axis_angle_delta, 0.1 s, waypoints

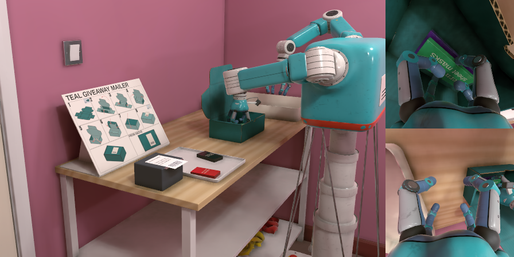R 373 -258 163, 6 27 -96, 73 65 23, 70, tips 0 -41 123, 41 0 123, 0 42 123, -41 0 123. L 457 -21 36, 1 1 -100, -100 3 -1, 50, tips 0 21 120, 19 0 91, 0 -42 128, -20 0 91. Base. Camera -304 1642 535, 50 -82 -27, -86 -52 0

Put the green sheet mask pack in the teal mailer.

right position: 0.0 0.0 0.0; gripper: 7.0; thumb: 0.0 0.0 0.0; index: 0.0 0.0 0.0; middle: 0.0 0.0 0.0; ring: 0.1 0.0 0.0
left position: 0.1 0.0 -0.5; rotation: -0.77 0.30 -0.56 0.7; gripper: 3.6; thumb: 0.0 -1.4 -0.7; index: 0.0 0.0 0.0; middle: 0.0 2.5 -0.5; ring: 0.0 0.0 0.1
base: 0.0 0.0 0.0
